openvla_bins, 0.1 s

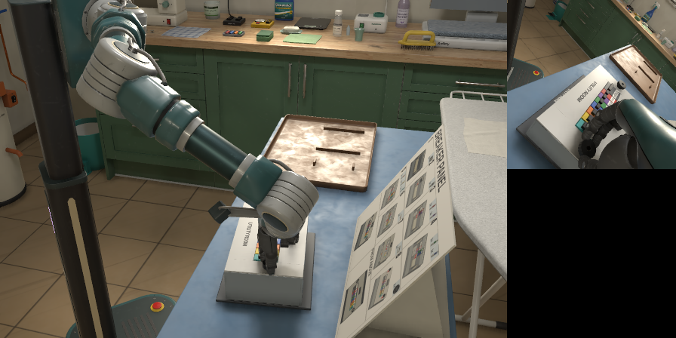R 30 169 935, 0 87 48, -5 -48 87, 17, tips 15 32 124, 25 63 125, 6 63 125, -10 43 56, -22 41 51. Base. Camera 695, -1 -88 -48

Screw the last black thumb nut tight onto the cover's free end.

128 128 129 127 166 148 5 128 128 128 128 128 128 128 128 128 128 128 128 128 128 128 128 128 128
